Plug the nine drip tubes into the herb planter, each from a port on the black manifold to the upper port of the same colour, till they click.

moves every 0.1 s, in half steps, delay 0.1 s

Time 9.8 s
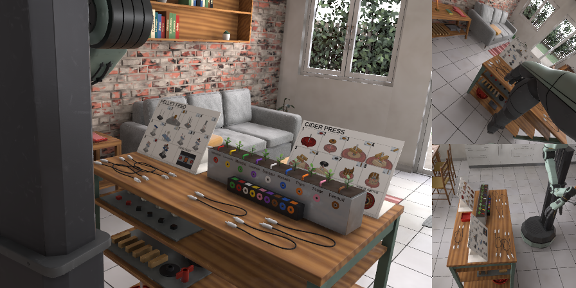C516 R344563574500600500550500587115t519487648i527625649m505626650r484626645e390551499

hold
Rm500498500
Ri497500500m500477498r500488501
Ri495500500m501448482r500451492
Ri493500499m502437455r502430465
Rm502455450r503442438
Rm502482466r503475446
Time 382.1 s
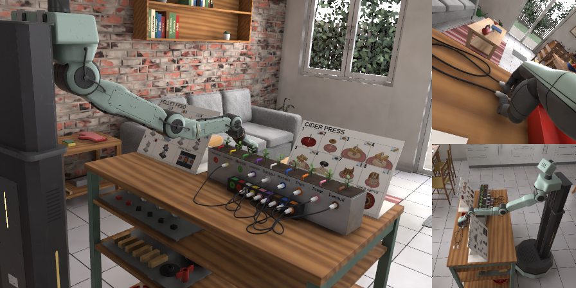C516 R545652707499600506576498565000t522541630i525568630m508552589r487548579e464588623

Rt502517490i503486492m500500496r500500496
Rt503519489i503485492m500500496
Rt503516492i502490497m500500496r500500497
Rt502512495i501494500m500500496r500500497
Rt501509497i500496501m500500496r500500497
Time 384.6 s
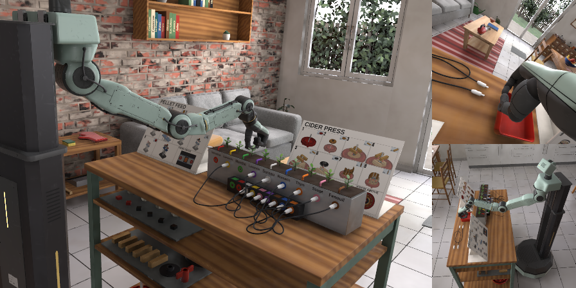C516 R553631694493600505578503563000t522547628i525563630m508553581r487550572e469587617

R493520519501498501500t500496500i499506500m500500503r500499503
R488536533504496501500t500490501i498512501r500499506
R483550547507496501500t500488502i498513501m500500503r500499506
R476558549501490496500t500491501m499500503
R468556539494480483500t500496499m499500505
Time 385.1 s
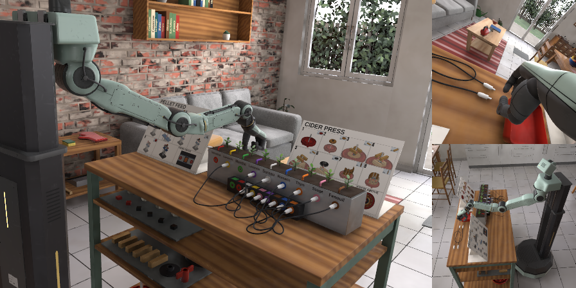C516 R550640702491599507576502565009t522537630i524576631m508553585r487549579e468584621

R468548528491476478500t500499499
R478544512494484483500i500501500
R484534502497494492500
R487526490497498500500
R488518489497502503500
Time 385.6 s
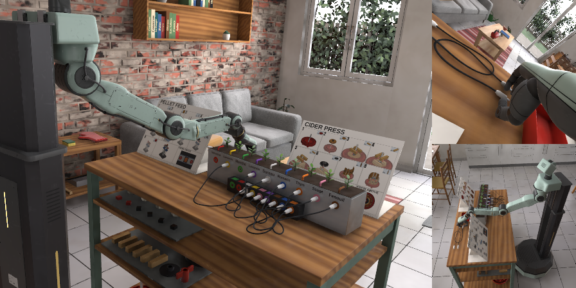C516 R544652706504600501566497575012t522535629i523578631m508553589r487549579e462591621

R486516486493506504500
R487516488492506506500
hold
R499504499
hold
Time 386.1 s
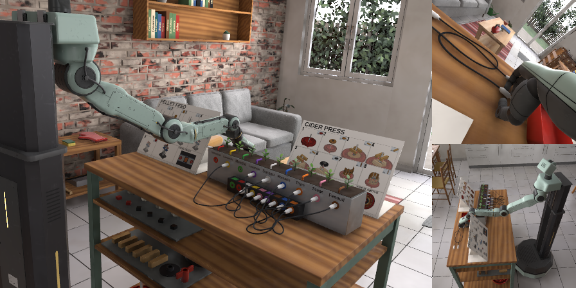C516 R542654704501600497568501573012t522535629i524578630m508553589r487549579e461593621

hold
hold
hold
Rt500501500
Rt500505500i500496501
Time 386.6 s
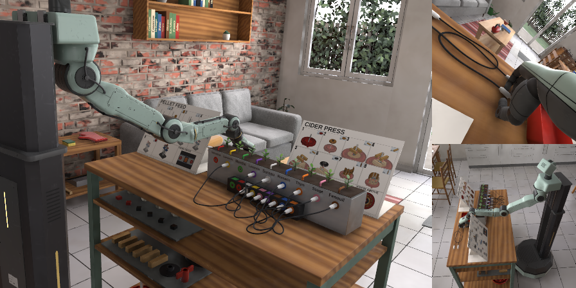C516 R542654704501600497568501573012t522535629i524578630m508553590r487549579e461593621

hold
Ri500496501
Ri500495500
Rt500501500
Rt500501500i500495500
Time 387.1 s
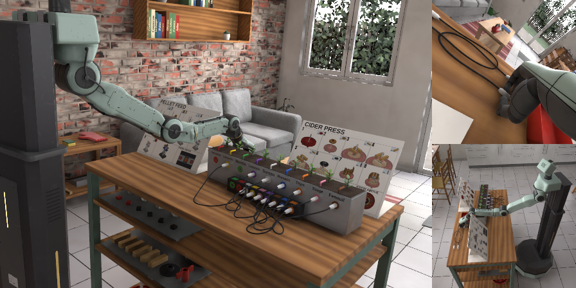C516 R542654704501600497568502573004t522540629i524572630m508553589r487549579e461593621

Rt500503500i500496501
Rt500500499i500499500
Rt501508495i501493496m500500497r500500498
Rt502515492i503487492m500500496r500500496
Rt502518491i503485491
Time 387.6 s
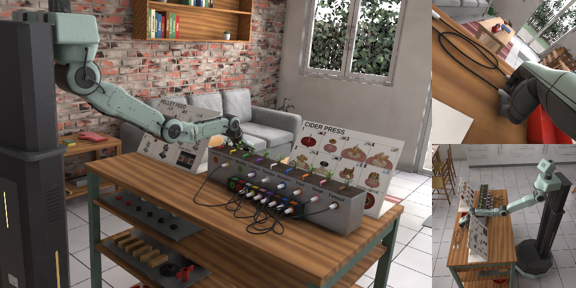C516 R542654704501600497568502573000t522542627i525569629m508553588r487549578e461593621

Rt503516492m500500496r500500497
Rt503517492i502484492m501500496r500500497
Rm501500496r500500497
Rt504516492i502484491m500500496r500501497
Rm500500496r500501497
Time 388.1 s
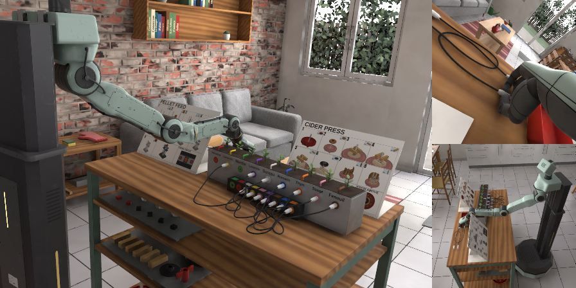C516 R541654704501600497568502573000t521543627i525568630m508553581r487549573e461593621

hold
R503500500m500501497r500501497
R511488500506506506500
R521470498510510510500
R531452488509510511500m500500499r500501499
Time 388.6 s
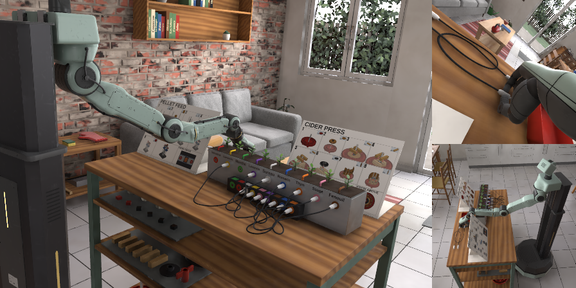C516 R543653704498600500570502571000t521543627i525568630m508554577r487551569e463591621

R535444478506510508500
R536438474504510504500
R533440471503508506500
R526440467502508504500
R520440461499508499500
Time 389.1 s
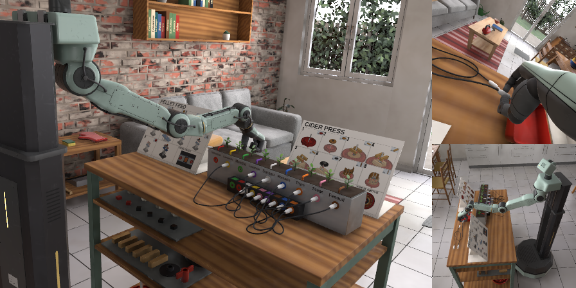C516 R552637698492599505576503565000t521543627i525568630m508554576r487551568e469586618

R515442459497508497500
R509440459498508496500
R508442457497508494500
R508444457496508496500
R506438464494506497500
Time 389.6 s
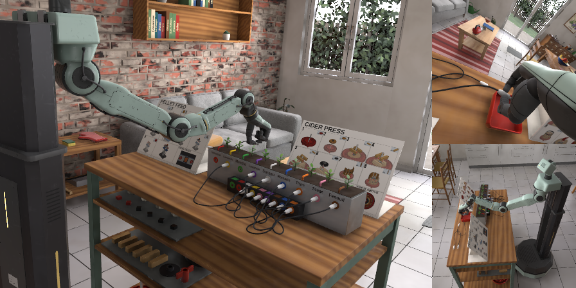C516 R556620686496600505581500559000t521543627i525568630m508554576r487551568e470590614

R504434470493506496500
R501430476493504496500
R500428480493502496500
R500428483493502496500
R500428486493502496500
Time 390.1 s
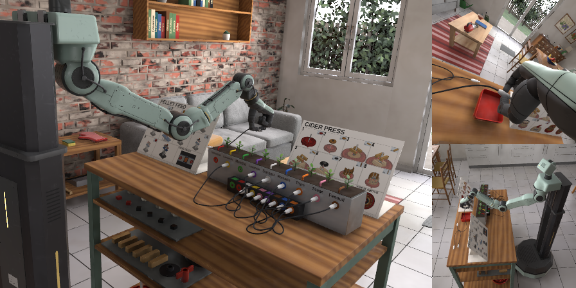C516 R557601678501600500583499555000t521543627i525568630m508554576r487551568e472585615

R498428487491502497500
R498430487491502497500
R500442489494502497500
R500456492494502497500
R500476494t505516493i504483490
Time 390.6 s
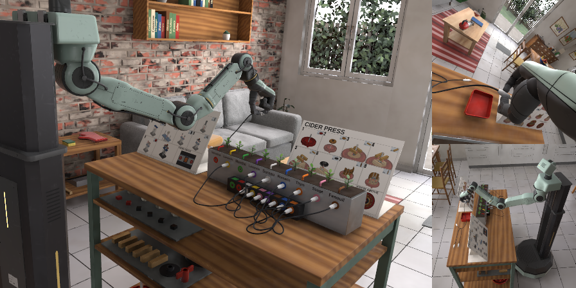C516 R557584674504600493585500553000t521543627i525568630m508554576r487551568e475576618

R500492500
R500500500
hold
hold
hold
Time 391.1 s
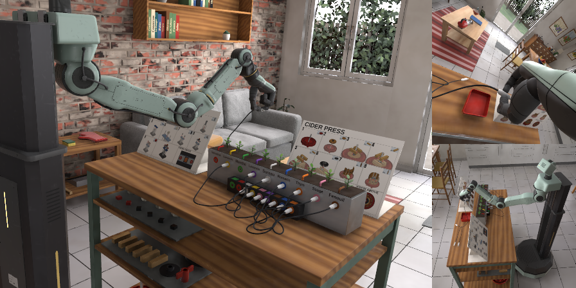C516 R557582674505600492585500553000t522543628i525568630m508554576r487551568e475576618

hold
hold
hold
hold
hold
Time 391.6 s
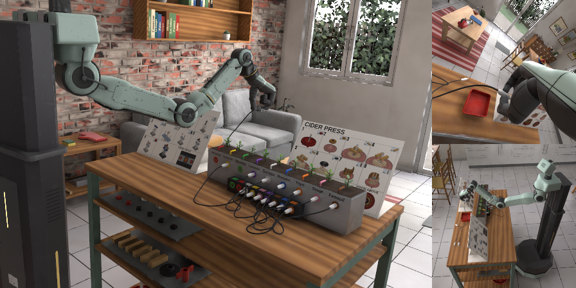C516 R557582674505600492585500553000t522543628i525568630m508554576r487551568e475576618

hold
R500494500
R500484500e500484500
R500472500e499472499
R500460500e499462499
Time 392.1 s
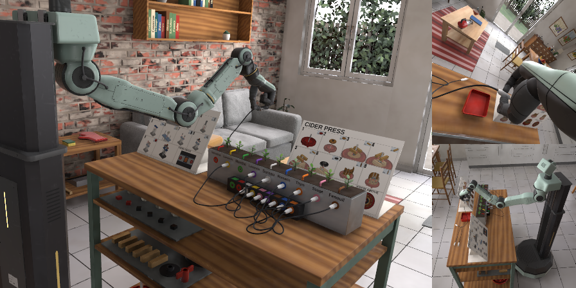C516 R557579674505600492585500553000t522543628i525568630m508554576r487551568e475572618

R499454499e500458500
R500448500e503454500
R500458500e501460501
R500462500e500464500
R500466500e500466500
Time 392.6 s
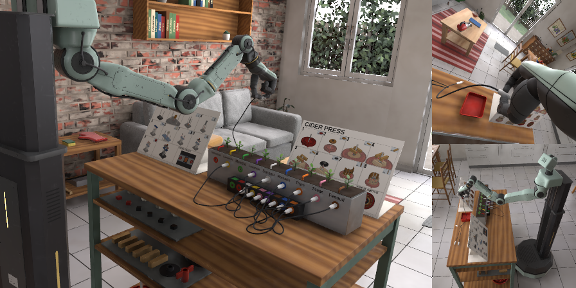C516 R557567674504600492585500553000t522543628i525568630m508554576r487551568e475560618

R500464500i504483489e500466500
R500468500e499468499
R500464500e499466499
R499466501e499466499
R499464501e499464499
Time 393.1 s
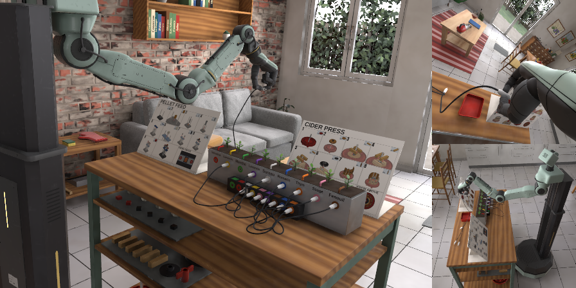C516 R557557674505600492585500553000t522543628i525568630m508554576r487551568e475551618

R500462500e499462499
R500458500e501460499
R499462499e501464499
R500464500e499466499
R500466500e499466499
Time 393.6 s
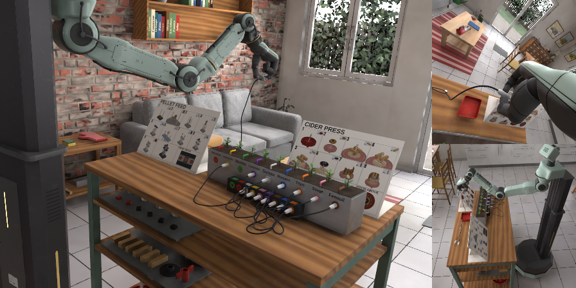C516 R557547674505600492585500553000t522543628i525568630m508554576r487551568e475540618

R500462500e500462500
R500462500e500462500
R500462500e499464499
R499468499e499468499
R500476500e497474497
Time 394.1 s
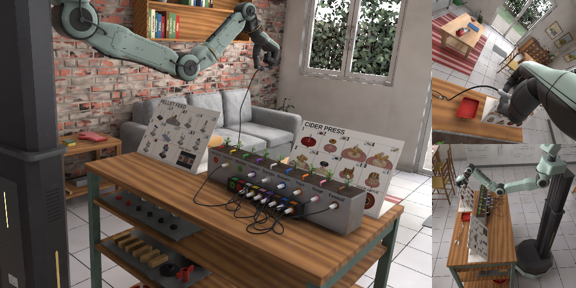C516 R557536674505600492585500553000t522543628i525568630m508554576r487551568e475530618

R500488500e497486497
hold
hold
hold
hold
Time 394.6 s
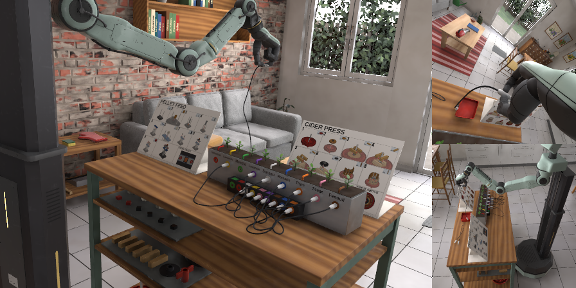C516 R557534674505600492585500553000t522543628i525568630m508554576r487551568e475528618

hold
hold
hold
hold
Rt504516493i504483488
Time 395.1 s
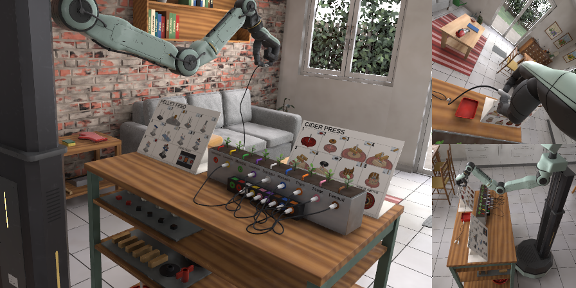C516 R557534674505600492585500553000t522543628i525568630m508554576r487551568e475528618

hold
hold
hold
hold
hold
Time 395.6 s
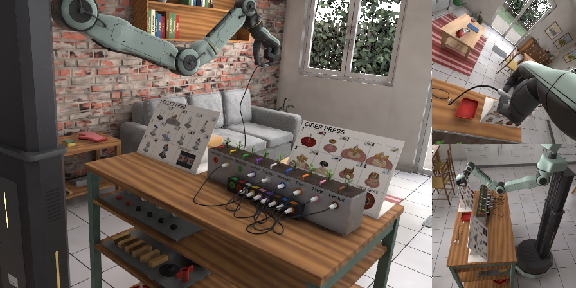C516 R557534674505600492585500553000t523543628i525568630m508554576r487551568e475528618

hold
hold
hold
hold
hold
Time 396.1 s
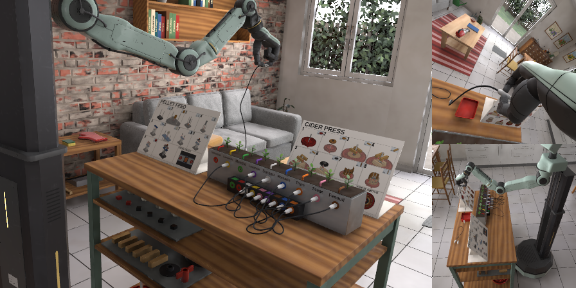C516 R557534674505600492585500553000t523543628i525568630m508554576r487551568e475528618

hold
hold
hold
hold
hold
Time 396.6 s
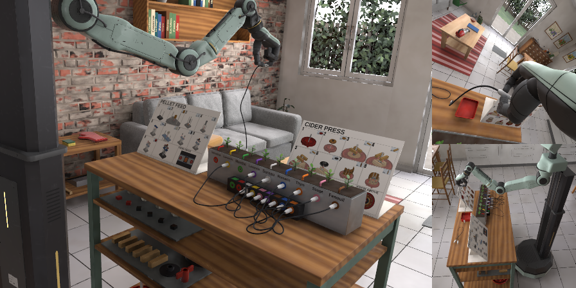C516 R557534674505600492585500553000t523543628i525568630m508554576r487551568e475528618

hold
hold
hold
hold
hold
